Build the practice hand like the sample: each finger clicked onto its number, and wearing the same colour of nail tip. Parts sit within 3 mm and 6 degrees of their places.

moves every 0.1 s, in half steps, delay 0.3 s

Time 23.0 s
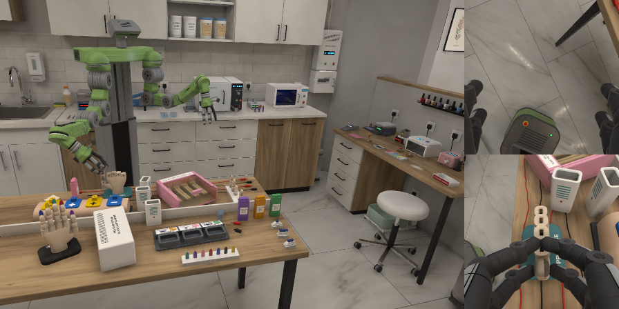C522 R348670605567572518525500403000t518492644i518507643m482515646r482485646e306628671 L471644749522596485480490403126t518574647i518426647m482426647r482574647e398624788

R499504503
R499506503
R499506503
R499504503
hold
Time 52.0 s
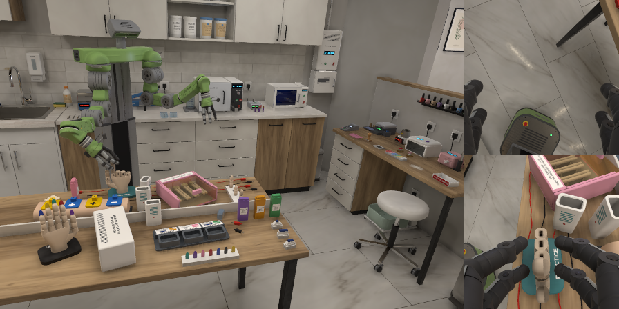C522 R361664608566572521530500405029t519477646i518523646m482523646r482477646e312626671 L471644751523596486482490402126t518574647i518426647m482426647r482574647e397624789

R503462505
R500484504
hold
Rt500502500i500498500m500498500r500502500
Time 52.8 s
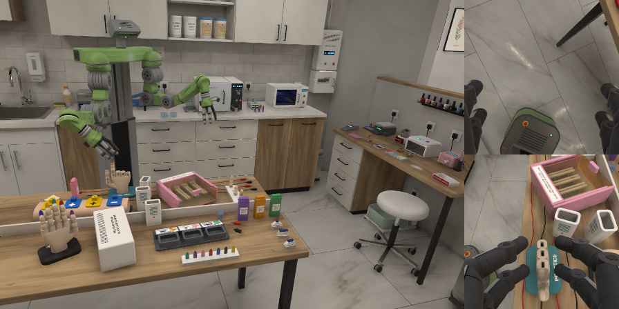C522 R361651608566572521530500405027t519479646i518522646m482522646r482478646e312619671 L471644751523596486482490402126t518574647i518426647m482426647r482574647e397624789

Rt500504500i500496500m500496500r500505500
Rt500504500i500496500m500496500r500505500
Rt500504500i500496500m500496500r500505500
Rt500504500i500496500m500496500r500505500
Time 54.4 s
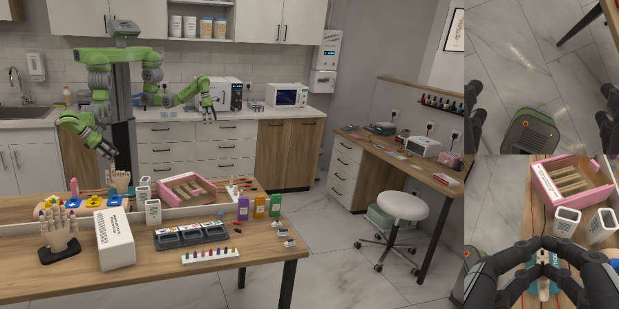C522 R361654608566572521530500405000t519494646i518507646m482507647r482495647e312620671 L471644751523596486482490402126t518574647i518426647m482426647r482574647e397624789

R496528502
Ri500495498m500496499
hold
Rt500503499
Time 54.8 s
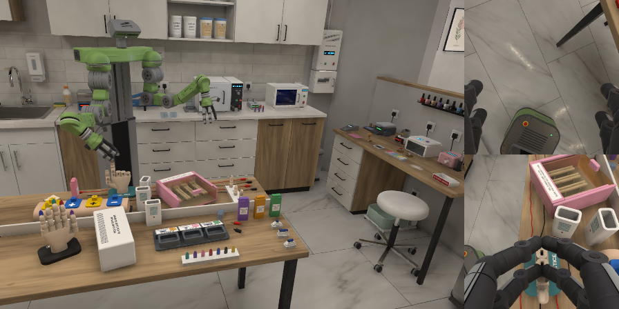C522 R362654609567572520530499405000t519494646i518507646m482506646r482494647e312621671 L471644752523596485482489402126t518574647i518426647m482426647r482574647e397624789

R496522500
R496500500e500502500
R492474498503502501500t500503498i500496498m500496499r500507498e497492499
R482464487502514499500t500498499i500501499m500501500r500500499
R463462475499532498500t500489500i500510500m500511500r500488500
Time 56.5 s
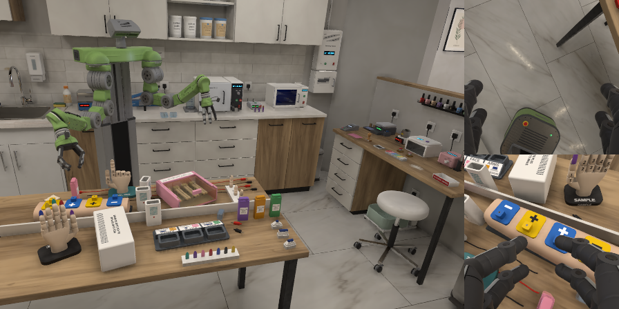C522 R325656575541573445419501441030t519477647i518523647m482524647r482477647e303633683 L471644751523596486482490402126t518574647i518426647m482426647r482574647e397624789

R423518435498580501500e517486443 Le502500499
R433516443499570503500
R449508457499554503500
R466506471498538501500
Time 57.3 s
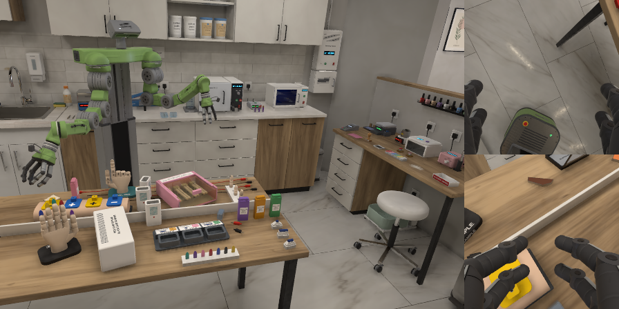C522 R294664550475572436407501537029t519478647i518523647m482523647r482477647e307628667 L471644751523596486482490402126t518574647i518426647m482426647r482574647e397624789

hold
B504502506
B512505517
B521509530
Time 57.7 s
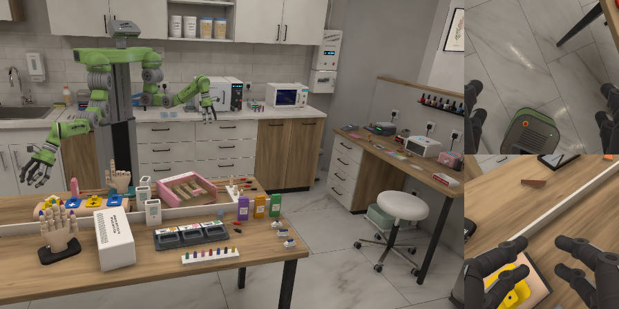C522 R293664549472572436408500540029t519478647i518523647m482523647r482477647e308627666 L471644751523596486482490402126t518574647i518426647m482426647r482574647e397624789

B530513542
B537517553
B544520562
B549523570
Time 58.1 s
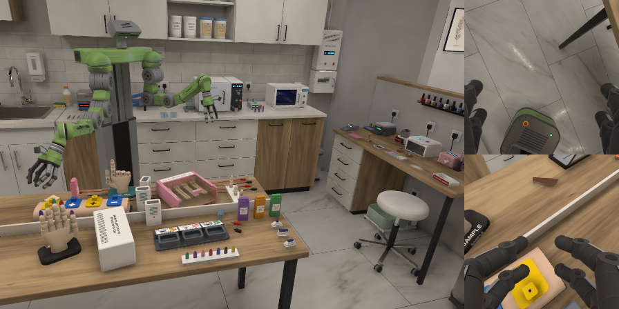C522 R306664547476572435407501536029t519478647i518523647m482523647r482477647e317627664 L475643756524596487486490401126t518574647i518426647m482426647r482574647e401624791

B552525576
B554527579
B555528581
B555528580
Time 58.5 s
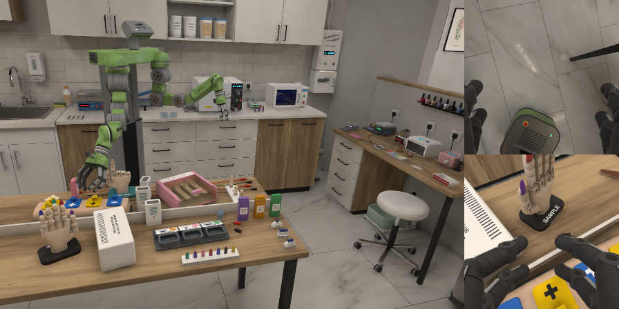C522 R365664544487572432402500520029t519478647i518523647m482523647r482477647e355627662 L496644779525596491503490401126t518574647i518426647m482426647r482574647e416624801

B553526578
B550524573
B545522567
B540519559
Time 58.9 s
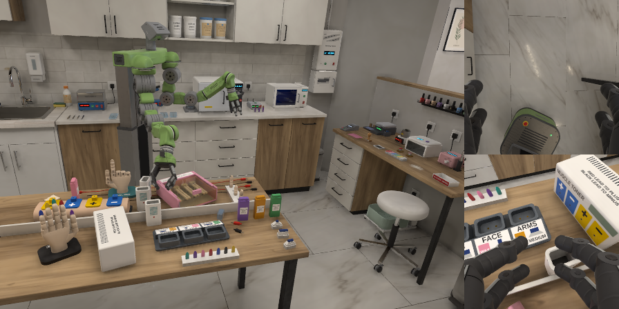C522 R442664557502572431400500497029t519478647i518523647m482523647r482477647e405627669 L515644816527596497526490404126t518574647i518426647m482426647r482574647e433624819

B533515548
B526511536
B517507524
B508503512
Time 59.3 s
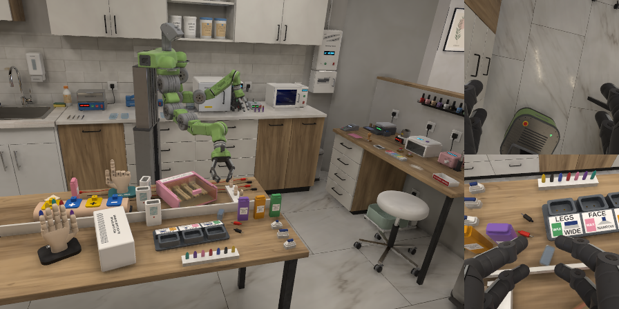C522 R504664582516572432403500477029t519478647i518523647m482523647r482477647e445627684 L525644850527596502544490411126t518574647i518426647m482426647r482574647e443624836

hold
hold
hold
hold
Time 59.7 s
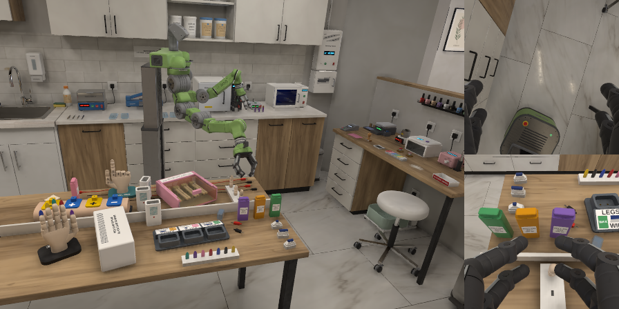C522 R527664595521572434405500470029t519478647i518523647m482523647r482477647e460627692 L527644864526596504551489415126t518574647i518426647m482426647r482574647e446624843

hold
hold
hold
hold
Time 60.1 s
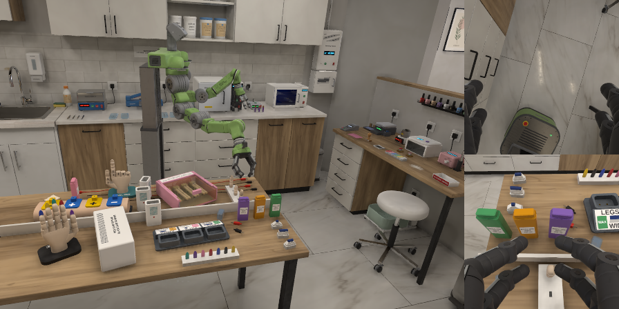C522 R525664594521572434405500470029t519478647i518523647m482523647r482477647e460627692 L526644863527596504551490414126t518574647i518426647m482426647r482574647e446624843

hold
hold
R492518498
R486542492500502500500
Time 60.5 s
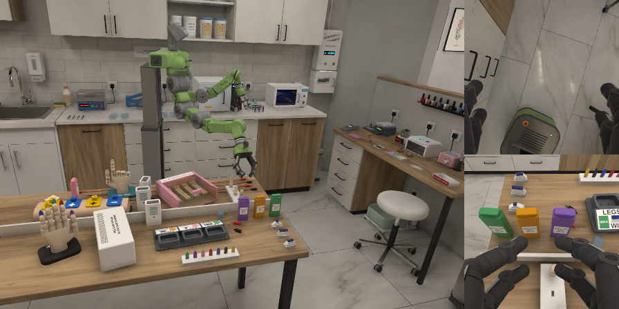C522 R526664595521572434405500470029t519478647i518523647m482523647r482477647e460627692 L527644863526596504551490415126t518574647i518426647m482426647r482574647e446624843

R477568483500504500500
R475580479
R482588487500502500500
R491582496
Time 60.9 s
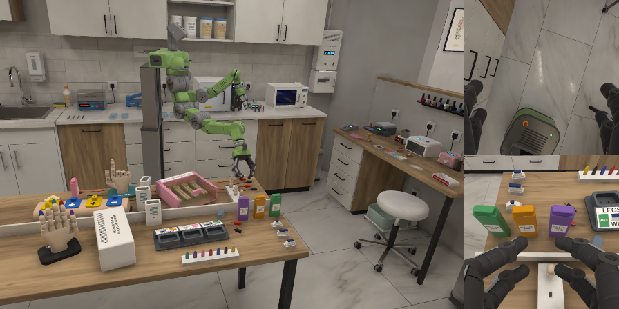C522 R524668594521572434405500470029t519478647i518523647m482523647r482477647e459628692 L527644863527596504551490414126t518574647i518426647m482426647r482574647e446624843

R496564502
R497544504
R499520503
hold
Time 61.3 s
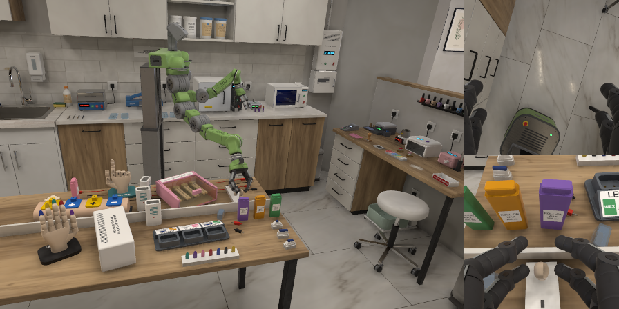C522 R521686590519572434404500472029t519478647i518523647m482523647r482477647e459633690 L527644863527596504551490414126t518574647i518426647m482426647r482574647e446624843

hold
Rt500504500i500496500m500496500r500503500
Rt500506500i500494500m500494500r500505500
Rt500506500i500494500m500494500r500505500
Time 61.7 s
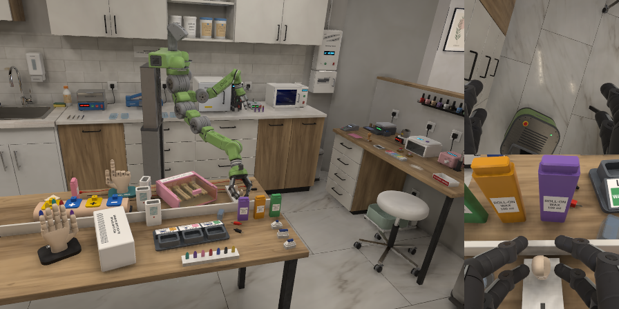C522 R521692590519572434404500472029t519478647i518523647m482523647r482477647e459634690 L527644863527596504551490415126t518574647i518426647m482426647r482574647e446624843

Rt500506500i500494500m500494500r500505500
Ri500495500m500495500r500505500
Rt500502499i500497499m500497499r500502499
Rt500504498i500494497m500493497r500507497
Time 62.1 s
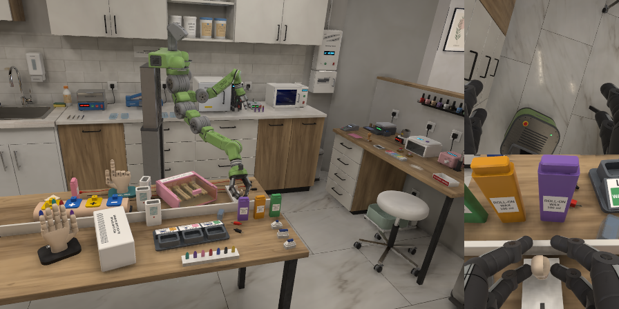C522 R521692590519572434404500472018t519484647i518517647m482517647r482482647e459634690 L527644863527596504551490414126t518574647i518426647m482426647r482574647e446624843

Rt500501500i500499500m500497499r500505500
Rm500497500r500505500
Rr500506500
Rm500495499r500506499
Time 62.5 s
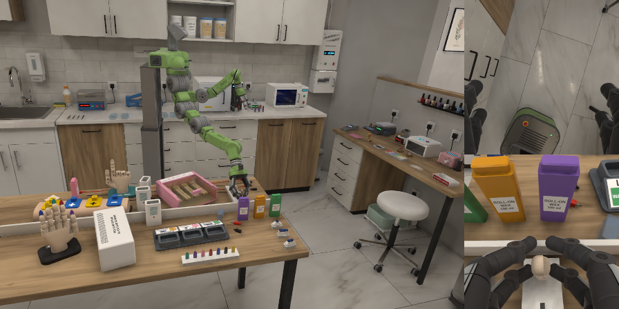C522 R521692590519572434404500472007t519489646i518511645m482515647r482484646e459634690 L527644863527596504551490415126t518574647i518426647m482426647r482574647e446624843

R496494502r500506498
R497474504m500494498r500507498
R500450512500494500500m500493498
R505428538499474498500m500493497r500507497
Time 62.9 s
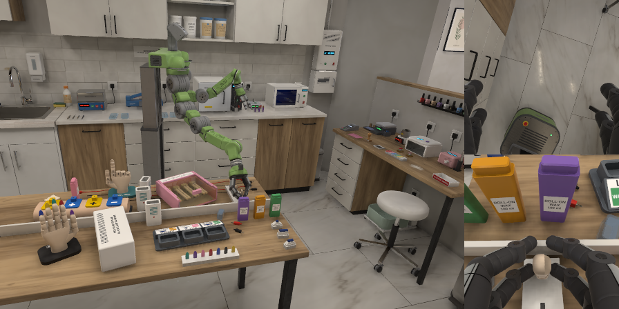C522 R521692590519572434404500472009t519488647i518513647m482516648r482485648e459634690 L527644863527596504551490415126t518574647i518426647m482426647r482574647e446624843

R510420568500454500500m500492497r500508497
R514422593498436501500
R520428608500424500500m500491497r500508497
R522438616500418500500r500509497
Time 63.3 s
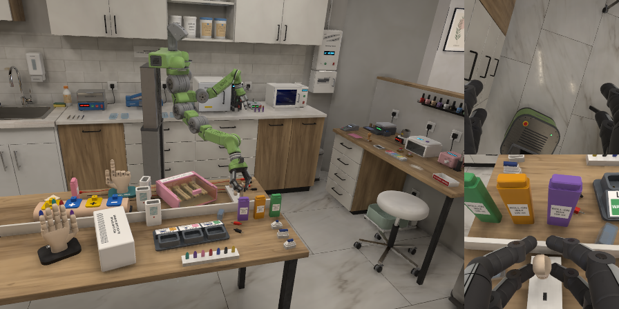C522 R522682595527572436408500461009t519488647i518513647m482516648r482485648e456634693 L527644863526596504551490414126t518574647i518426647m482426647r482574647e446624843

R526440618500416500500m500490496
R524444619502414499500r500509496
R524444619502414499500m500489496r500510496
R524442619502414499500m500489496
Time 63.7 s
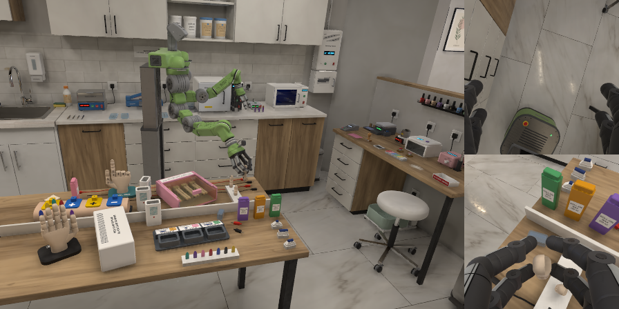C522 R527668618555572457440499420009t519488647i518513647m482516648r482485647e446637703 L527644864527596504551490415126t518574647i518426647m482426647r482574647e446624843

R524442619502414499500m500488496
R524442619503414501500r500511496
R522442620503414501500m500488495
R521442618503414501500m500487495r500512495e546450475
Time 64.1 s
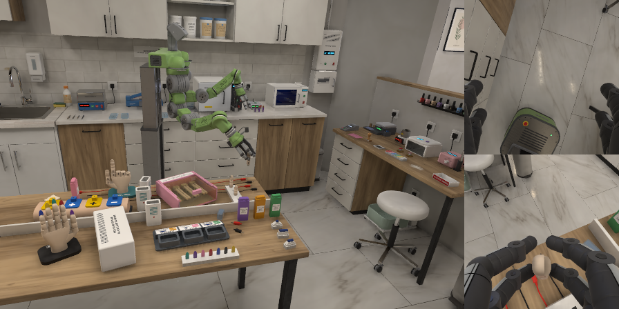C522 R533656643569572495494499400009t519488647i518513647m482515647r482485647e444634705 L527644863527596504551490415126t518574647i518426647m482426647r482574647e446624843

R519444615502414499500
R518448604500422500500m500487495
R515454590501432502500m500486495r500513495
R511464569501448502500m500486494
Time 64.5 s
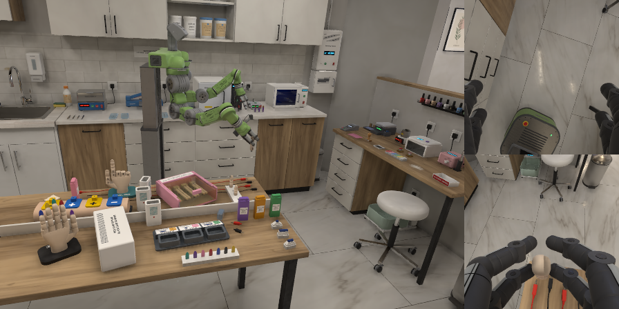C522 R538645668560572535551499414009t519488647i518513647m482515647r482485647e450625701 L527644863527596504551490415126t518574647i518426647m482426647r482574647e446624843

R507474551503464501500
R502484529502480499500m500485494r500514495
Rr500514494
Rm500485494r500515494
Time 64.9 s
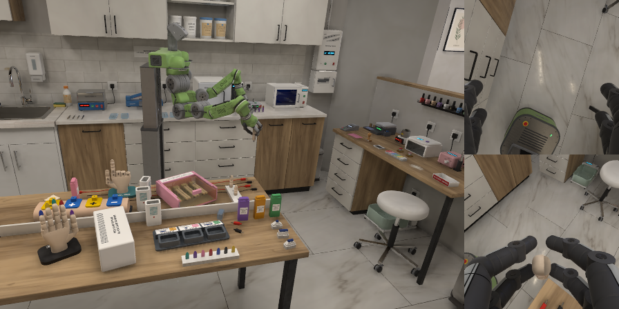C522 R540637685539573556582499443009t519488647i518513647m482515647r482485647e459614699 L527644863527596504551490414126t518574647i518426647m482426647r482574647e446624843

Rm500484494
hold
Rr500516494
Rm500483493r500516493 B496498494
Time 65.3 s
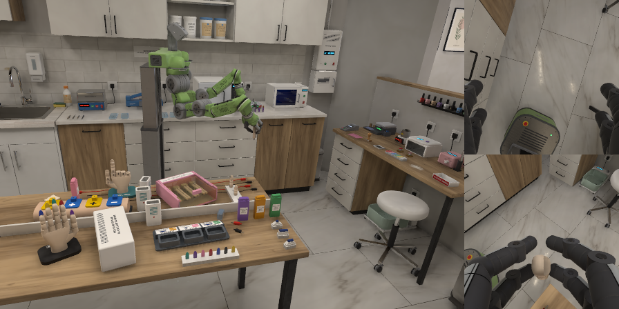C522 R540636687536572559586499448009t519488647i518513647m482514647r482485647e461611699 L527644863527596504551490415126t518574647i518426647m482426647r482574647e446624843

B489496483
Rr500517493 B480493470
B471490459
Rm500482493 B464487448
Rr500518493 B457485438
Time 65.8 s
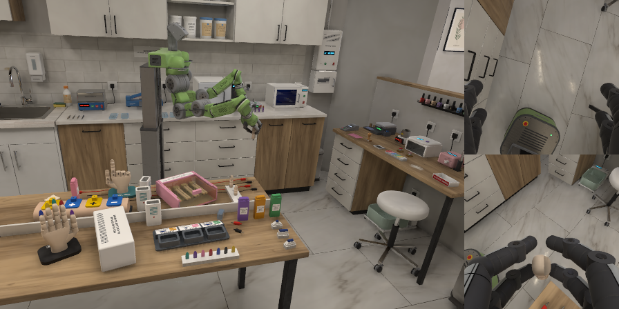C522 R538636685537572558584500446009t519488647i518513647m482514647r482485647e458611697 L528645861526596503549490414126t518574647i518426647m482426647r482574647e446624841

Rm500482492 B452484430
Rm500481492 B448483424
Rr500519492 B445482420
B444482418
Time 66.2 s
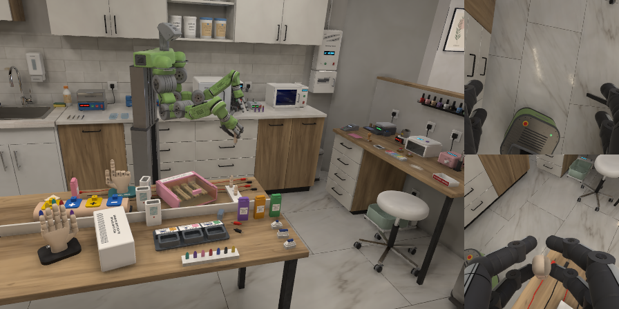C522 R508636659545572552576500435009t519488647i518513647m482514647r482485647e431611684 L522644835527596500536490407126t518574647i518426647m482426647r482574647e439623828

Rm500480492 B444482418
Rr500520492 B445483420
Rm500480492 B447483424
Rm500480491r500520491 B452484430
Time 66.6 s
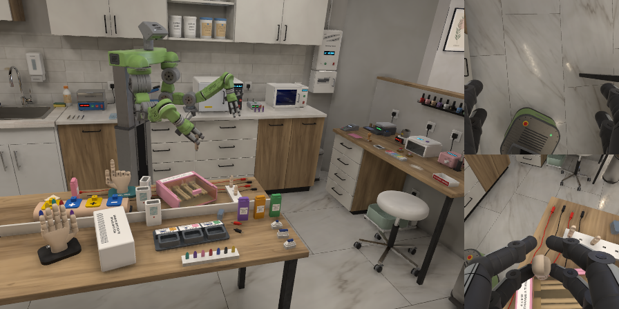C522 R455636629556572541560500420009t519488647i518513647m482514647r482485647e386611671 L509644798526596494515490402126t518574647i518426647m482426647r482574647e427624810

Rr500521491 B458486438
Rm500479491 B465488447
B472490458
Rm500479490 B479492469
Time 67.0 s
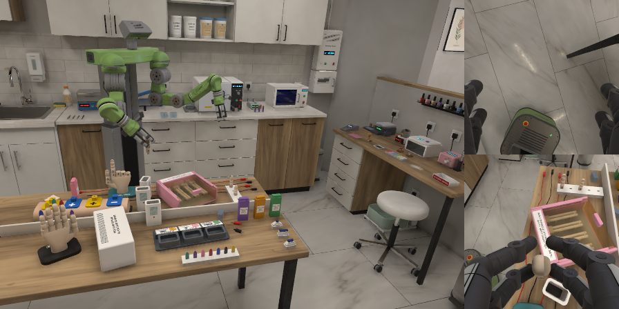C522 R398636613564572528541500409009t519488647i518513647m482514647r482485647e341611668 L487644765524596488493490401126t518574647i518426647m482426647r482574647e410624795

Rr500522490 B488495483
Rm500478490
hold
Rr500523490
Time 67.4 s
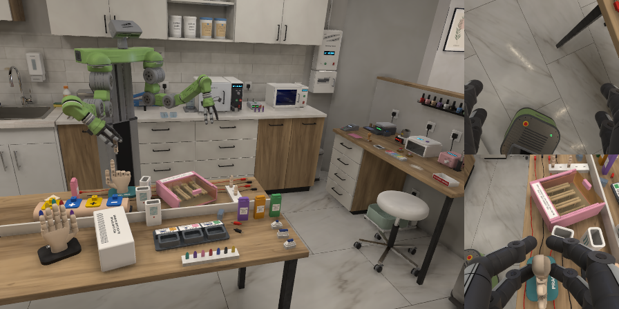C522 R364636609567572519529499404009t519488647i518513647m482514647r482486647e314611671 L472644749523596485480490402126t518574647i518426647m482426647r482574647e400624788

Rm500478490
Rm500478489r500523489
Rm500477489
Rr500524489
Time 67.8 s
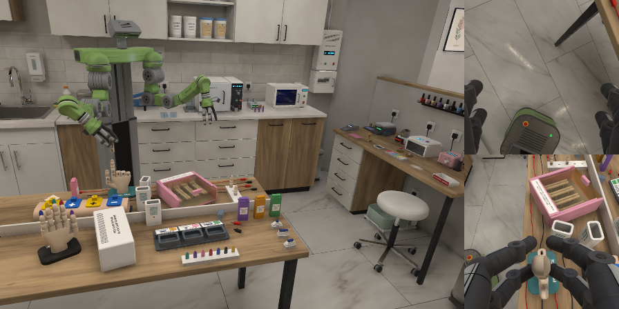C522 R363636609567572519528500404009t519488647i518513647m482514647r482485647e312611671 L472644748522596485479490403126t518574647i518426647m482426647r482574647e399624787

hold
hold
R516514505500498500500r500525489
R527532508500494500500m500476488r500525488
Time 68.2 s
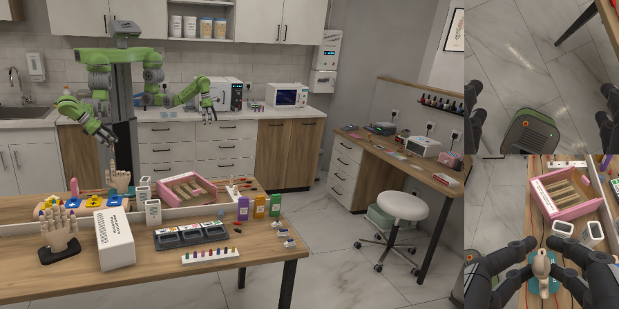C522 R362636609567572519527500404009t519488647i518513647m482514647r482486647e312611672 L471644748522596485479490403126t518574647i518426647m482426647r482574647e398624787

R524558510
R512574505500498500500
R505578504
R499568503r500526487
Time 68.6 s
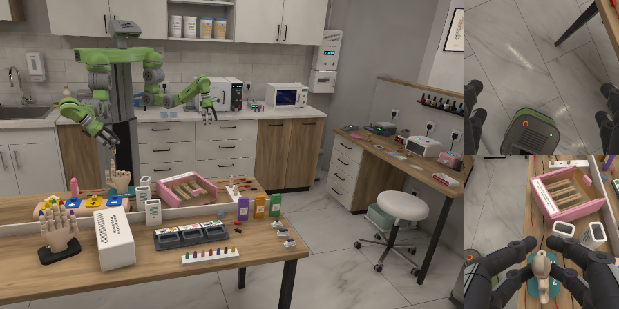C522 R365639609566572520529500404009t519488647i518513647m482514647r482486647e313613671 L471644748522596485479490403126t518574647i518426647m482426647r482574647e399624787

R499550503
R499532503m500475488
R499514503m500475487
Rr500527487
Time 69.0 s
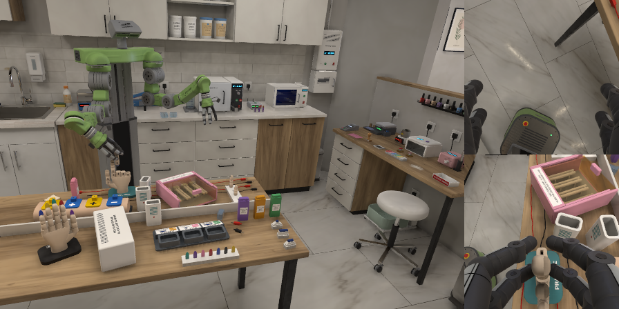C522 R367655610566572521530500405009t519488647i518513647m482514647r482486647e314621672 L471644748522596485479490403126t518574647i518426647m482426647r482574647e399624787

Rr500527486
hold
R499498503m500474487
R499500503
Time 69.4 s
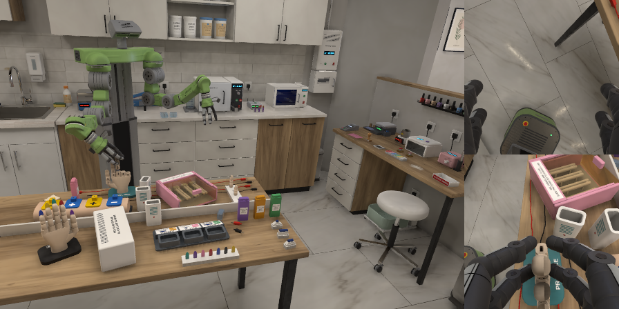C522 R366659610566572521530500405009t519488647i518513647m482514647r482486647e314624673 L471644748522596485479490403126t518574647i518426647m482426647r482574647e399624787

R497502504r500528486
R497504504
R497506504
R499506503m500473486r500528485
R499504503
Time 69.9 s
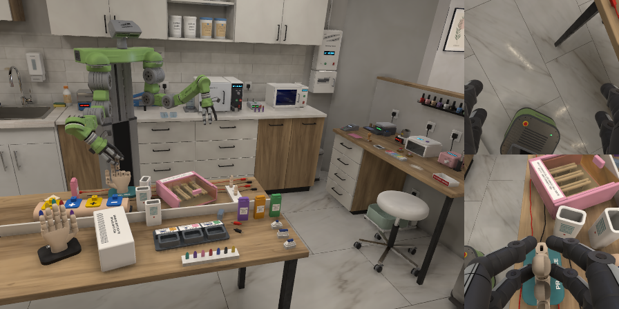C522 R366660610566572521530500405009t519488647i518513647m482514647r482486647e314624673 L471644748522596485479490403126t518574647i518426647m482426647r482574647e399624787

R499502503r500529485
hold
hold
Rm500472486
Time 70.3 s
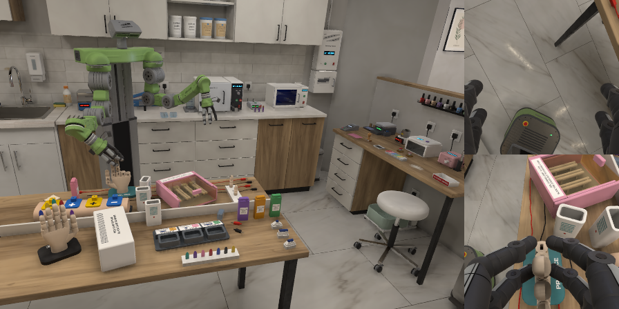C522 R366661610566572521530500405009t519488647i518513647m482514647r482486647e314624673 L471644748522596485479490403126t518574647i518426647m482426647r482574647e399624787

Rm500472485
R499502503
R499506503t500497500i500502500m500474486r500527485
Rt500491500i500508500m500480488r500521487
Rt500490500i500509500m500483488r500518488
Rm500484489r500516489
